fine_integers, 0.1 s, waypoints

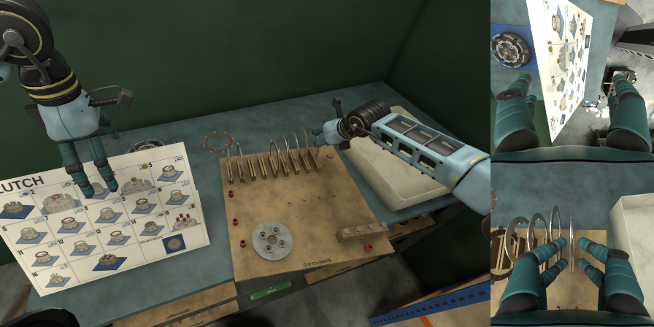R 698 -137 138, 54 21 -81, 37 -93 0, 15, tips 19 -15 131, 19 16 131, -19 15 131, -19 -15 131. L 358 321 327, -2 2 -100, -88 -48 1, 112, tips 19 66 131, 19 -67 131, -19 -66 131, -19 66 131. Base. Head 10 50. Camera 130 14 644, 64 11 -76, 17 -98 0
69799,-13744,13813,-28350,-5433,-9118,1481,1857,-1525,13110,1857,1576,13101,-1857,1533,13136,-1857,-1530,13139,35849,32053,32691,-27011,15929,415,11170,1863,6613,13126,1857,-6658,13080,-1857,-6613,13127,-1857,6646,13088,0,0,0,1749,8656

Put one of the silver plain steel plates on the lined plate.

71575,-13023,11312,-28354,-5305,-9184,1494,1858,-1517,13122,1857,1602,13139,-1857,1522,13140,-1857,-1520,13143,35895,32037,32676,-27041,15946,348,11131,1862,6651,13047,1857,-6650,13086,-1857,-6632,13063,-1857,6643,13092,-6,4,4,1779,8655
